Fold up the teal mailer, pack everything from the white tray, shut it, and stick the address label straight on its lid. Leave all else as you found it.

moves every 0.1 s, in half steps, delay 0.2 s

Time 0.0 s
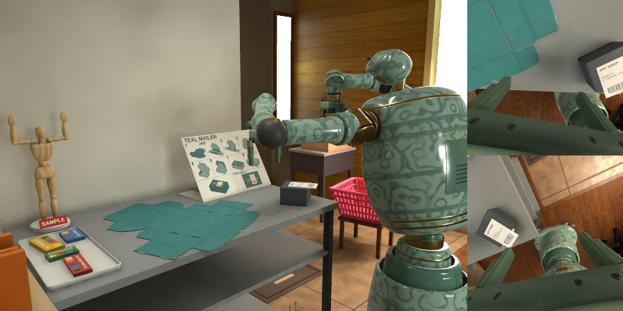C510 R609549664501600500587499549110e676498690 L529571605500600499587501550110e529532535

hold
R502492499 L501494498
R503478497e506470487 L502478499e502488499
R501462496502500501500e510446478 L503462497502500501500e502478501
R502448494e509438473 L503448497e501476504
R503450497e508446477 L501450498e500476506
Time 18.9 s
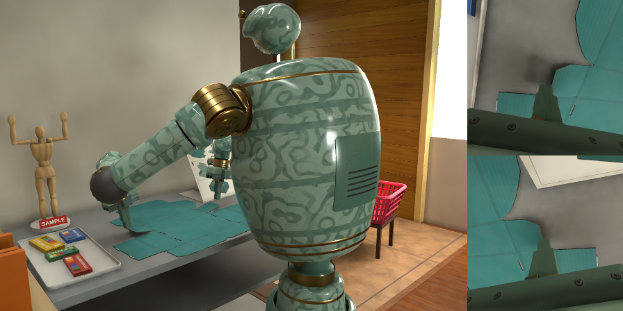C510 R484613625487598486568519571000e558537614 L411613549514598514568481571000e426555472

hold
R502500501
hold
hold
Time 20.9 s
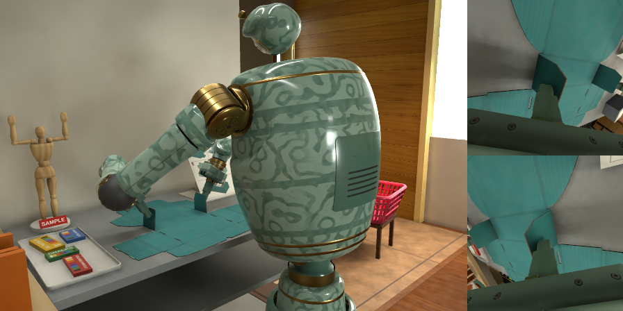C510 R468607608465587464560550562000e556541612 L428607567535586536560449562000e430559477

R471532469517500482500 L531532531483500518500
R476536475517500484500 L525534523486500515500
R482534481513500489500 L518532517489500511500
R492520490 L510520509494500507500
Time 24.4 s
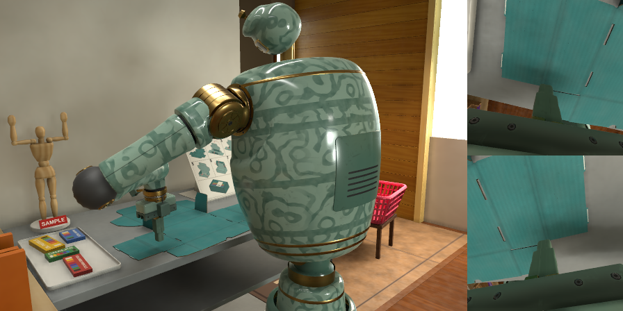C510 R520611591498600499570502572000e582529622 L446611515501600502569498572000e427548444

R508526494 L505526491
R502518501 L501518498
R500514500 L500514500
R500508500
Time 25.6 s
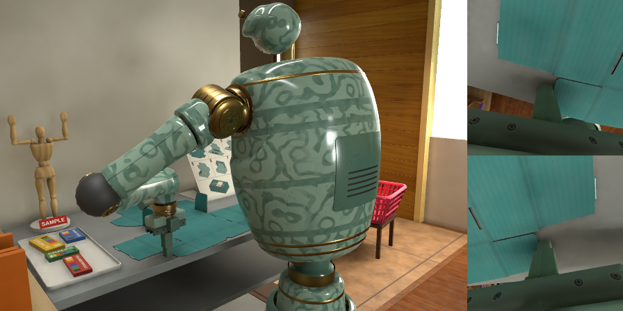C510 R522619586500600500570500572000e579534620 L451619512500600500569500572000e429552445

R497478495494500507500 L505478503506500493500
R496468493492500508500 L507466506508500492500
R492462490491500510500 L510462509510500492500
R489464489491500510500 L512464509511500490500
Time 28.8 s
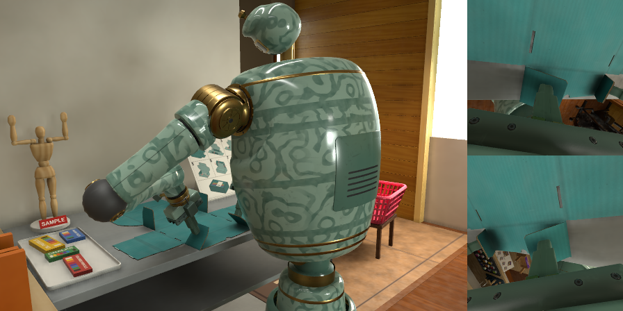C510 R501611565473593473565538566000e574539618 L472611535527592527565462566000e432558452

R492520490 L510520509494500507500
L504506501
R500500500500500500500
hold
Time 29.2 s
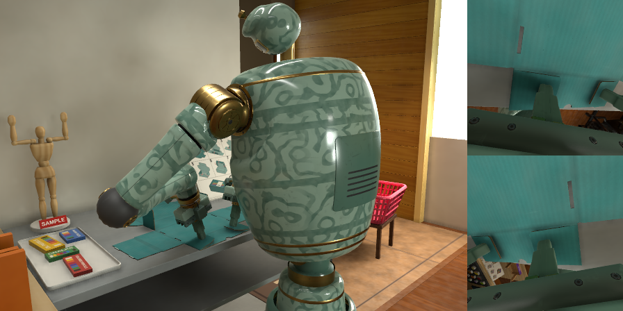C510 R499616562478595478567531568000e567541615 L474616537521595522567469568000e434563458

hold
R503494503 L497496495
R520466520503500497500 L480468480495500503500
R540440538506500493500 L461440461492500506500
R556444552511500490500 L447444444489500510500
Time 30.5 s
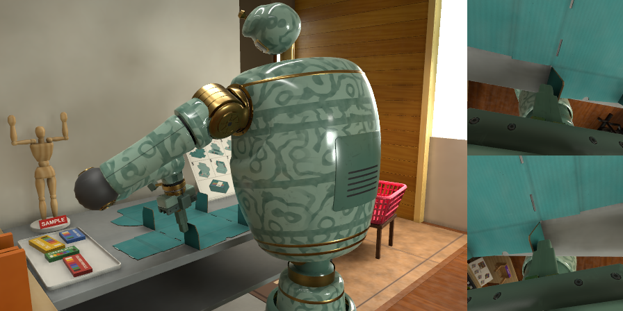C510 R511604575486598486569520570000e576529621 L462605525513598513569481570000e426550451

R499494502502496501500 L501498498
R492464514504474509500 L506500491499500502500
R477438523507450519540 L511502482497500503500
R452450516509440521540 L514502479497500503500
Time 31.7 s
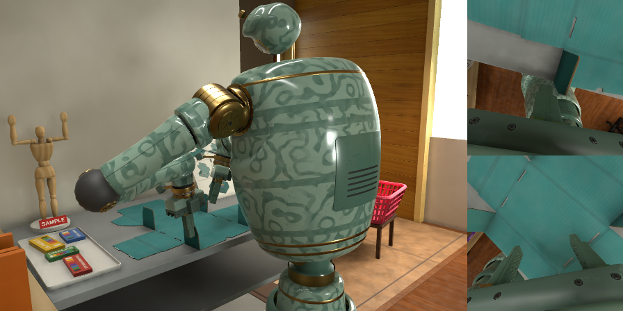C510 R475599572470592476472515595080e557534615 L468606515507599507569490571000e427551449

R430546446508442523500 L519506493495500505500
R444552454507454519500 L519508499495500505500
R461554469507468514500 L517506505497500503500
R481546485504484509500 L517506507497500503500
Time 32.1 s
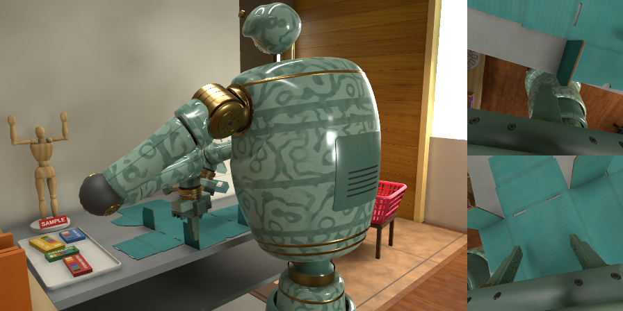C510 R460609561468589468434504575080e545544604 L472607514504600504570495571000e429554453

R495536495 L515506506497500505500
R501526498e498508493 L517506507497500505500e512524524
R502518501 L515504506497500503500
R500510500 L510502503498500501500
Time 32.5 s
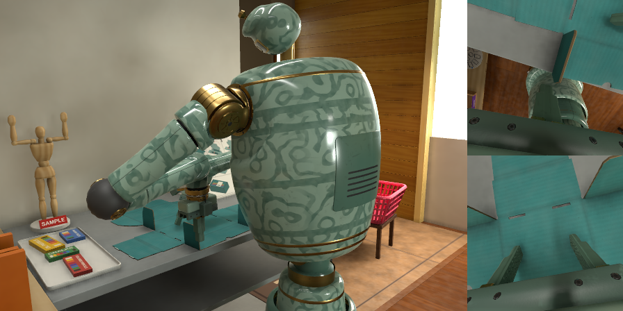C510 R458617559467588467429500571080e543548599 L475609516500600502570499571000e431559458

hold
hold
hold
hold
R500512500 L492500508
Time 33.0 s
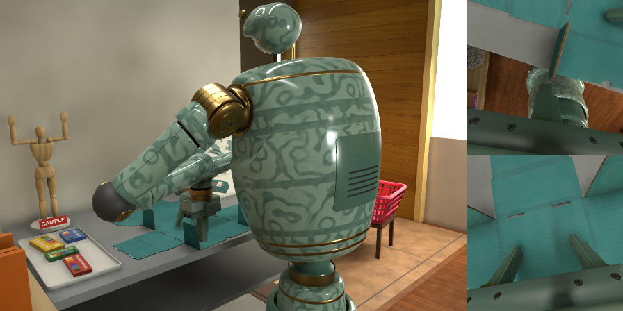C510 R458617559466588466429500571080e543548599 L477609516500600500570500571000e431560459

R500514500 L483500516
L483494518
L486486515
L486480513
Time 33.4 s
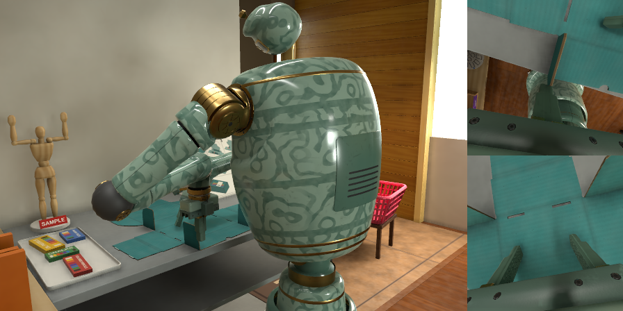C510 R458617559466588466429500571080e543548599 L474609518500600500570500571000e431559461

L483476516
L478474521
L472472528
L464474534
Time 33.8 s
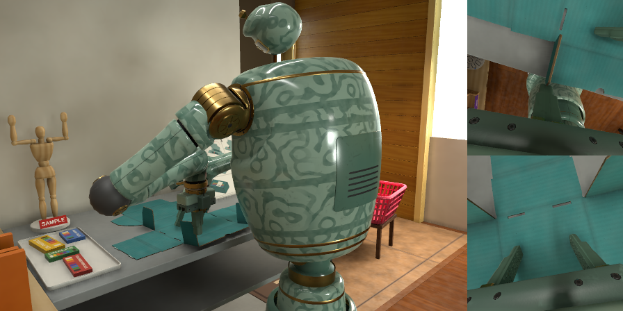C510 R458617560466588467429500571080e543548599 L472604521501600500570500571000e428556464

L459478537
L458484541
L458492542
L458502541e502504515
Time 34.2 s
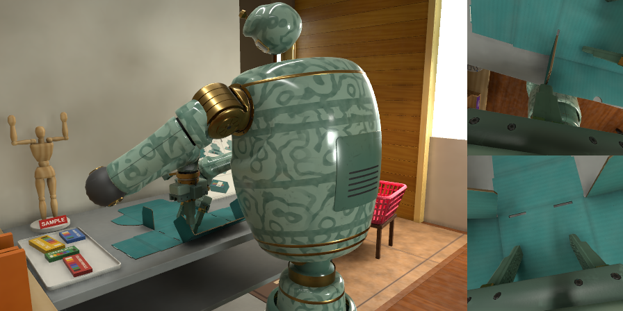C510 R458617560466588467429500571080e543548599 L465598528501600500570500571000e425552468

L462510535
L472514526
L480516520
L486516513
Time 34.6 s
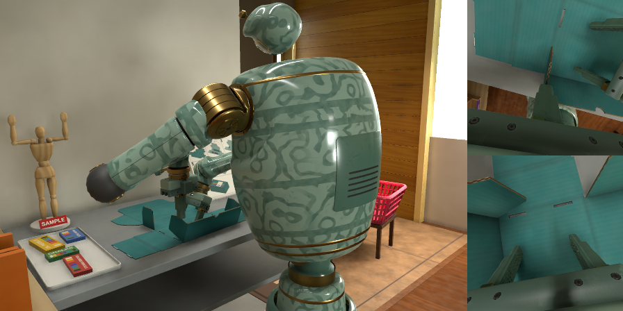C510 R458617560466588467429500571080e543548599 L457598535500600500570500571000e425552471

L489516510
hold
L503510497
L520498479
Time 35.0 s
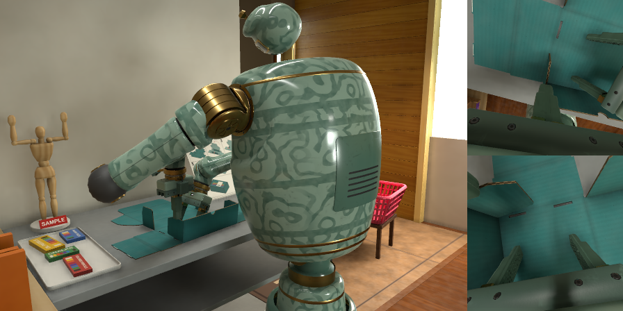C510 R458617560466588467429500571080e543548599 L455599538499600501570500571000e425553472

L540488457
L552490444
L549490441
L498482454e492482461
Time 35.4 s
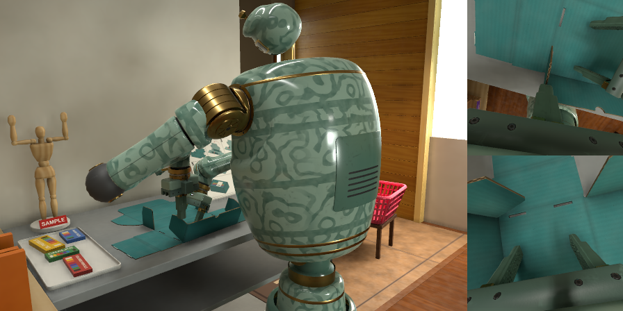C510 R458617560466588467429500571080e543548600 L462597530499600501570500571000e424551469

L438476477e487468449
L410492526e493482481
L405514570
L407526593
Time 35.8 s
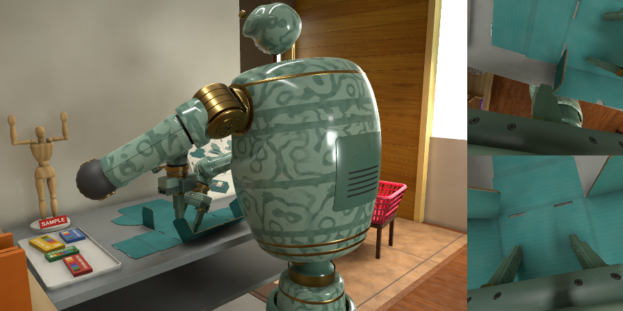C510 R458617560466588467429500571080e543548599 L453594527500600501570500571000e422547462

L409526594
L409526594e517522569
L409526594e521522576
L409528594
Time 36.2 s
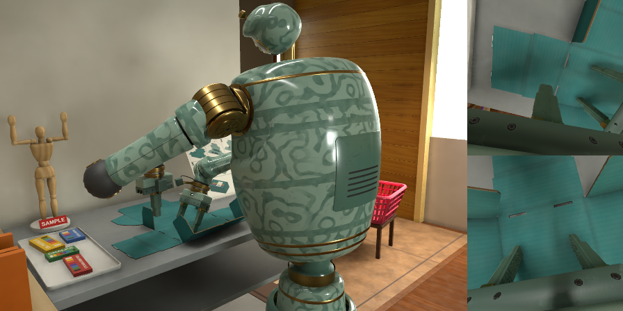C510 R458617560466588467429500571080e543548599 L433599546501600499570500571000e424551475

L411528594
L419526594
L436526593
L480520575
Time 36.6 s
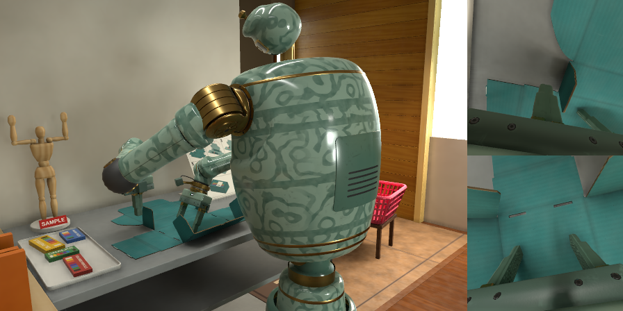C510 R458617560466588467429500571080e543548600 L414606566502600499570499571000e429551496

L521514553
L532508521
L526504495
L519496484503500503500
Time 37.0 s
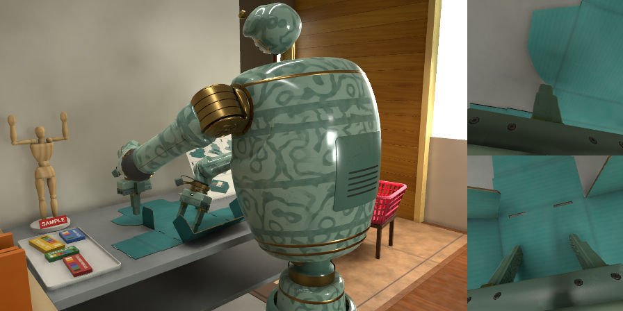C510 R458617560466588466429500571080e543548599 L415609577501600499570500571000e435550508

L514488485503500503500
L514482485503500503500
L517480484503500503500
L522476479503500503500
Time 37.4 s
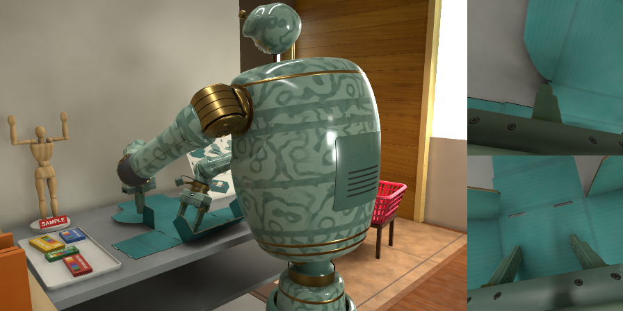C510 R458617560466588466429500571080e543548600 L417606574498600503570500571000e433552502

L528474474505502505500
L534476468507502506500
L537480462507500506500
L542486459507500506500
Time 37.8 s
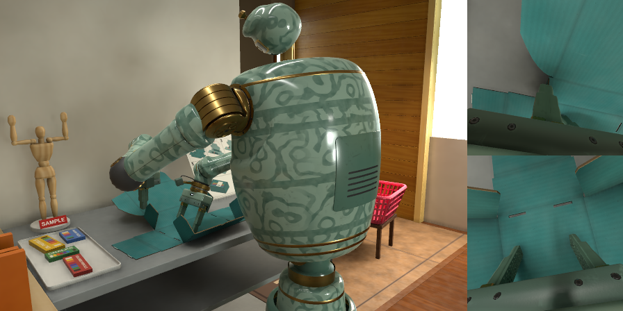C510 R458617560466588466429500571080e543548599 L422600569492599508570500571000e429553493

L542494459507500506500
L539502463505502503500
L536508466505502503500
L528512474503500503500
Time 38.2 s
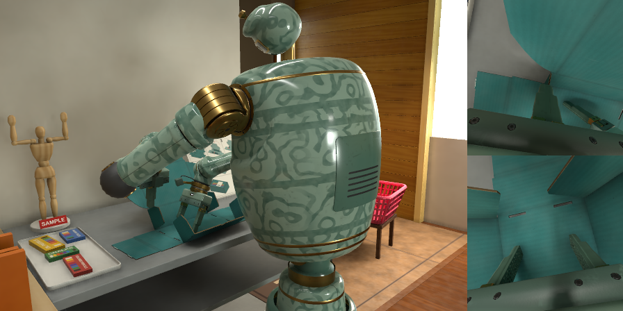C510 R458617560466588466429500571080e543548599 L430597561486598514570500571000e427554483

L520512480501500502500
L517512484501500502500
L514514487
L511518490500500500500
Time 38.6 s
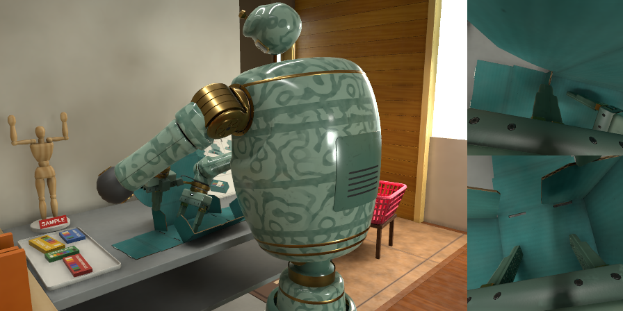C510 R458617560466588466429500571080e543548599 L435599557483597517570500571000e428555479

L506520491
hold
L500512500
hold
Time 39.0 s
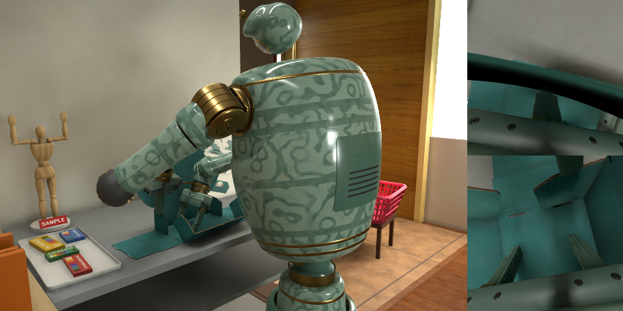C510 R458617560466588466429500571080e543548599 L437600555483597518570500571000e428557476

hold
R511474499509500490500
R525436500517500482496 L500514500
R545424508520500480500
R571442515520500479500
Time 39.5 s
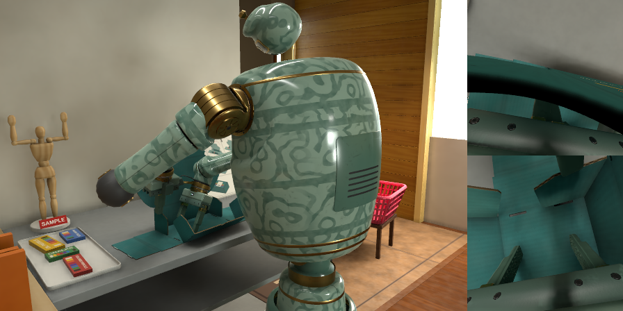C510 R459613559470591470429500571080e541542602 L437600555483597517570500571000e428557476

R587462521521500477500
R593474525519500476500
R597478526518502478500
R597480524518502478500
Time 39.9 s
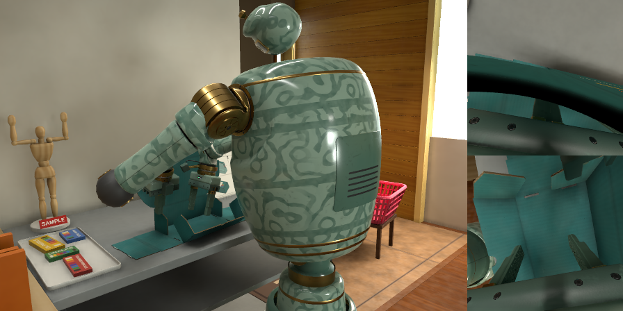C510 R475602563483597485429499571076e545530610 L437600555483597518570500571000e428557476

R592482527518500480500
R585486531515500483500
R568492539507500488500
R548500544
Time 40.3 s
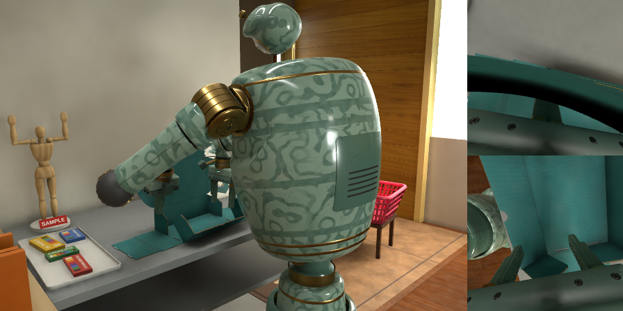C510 R494597569496600498430499571076e551521615 L437600555483597518570500571000e428557476

R518508540
R489512532
R471506532
R464496536
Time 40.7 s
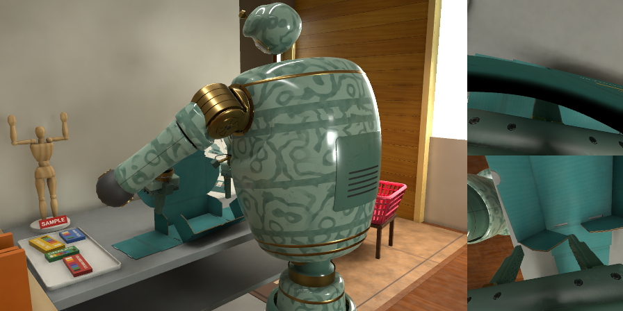C510 R502598577500600500430500571076e557520618 L437600555483597518570500571000e428557476

R461502544
R462508542
R469512531
R477514523
